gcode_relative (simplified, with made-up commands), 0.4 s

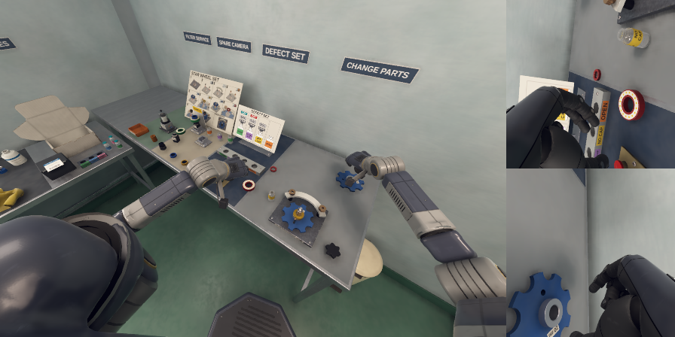R 729 -246 960, 36 -37 -86, 79 61 7, 36, tips 15 12 124, 15 82 125, 6 44 74, -10 40 66, -22 39 60. L 513 237 989, 42 38 -82, -67 74 0, 35, tips 15 -22 125, 24 -72 125, 7 -72 125, -10 -40 66, -21 -39 60. Base. Camera 110 25 1511, 65 21 -73, 31 -95 0

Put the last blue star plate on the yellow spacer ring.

T1 G91 G1 X3.5 Y-6.1 Z-28.1 A-3.7 B1.0 C-0.1 S35.6
T2 G91 G1 X-0.1 Y0.3 Z0.0
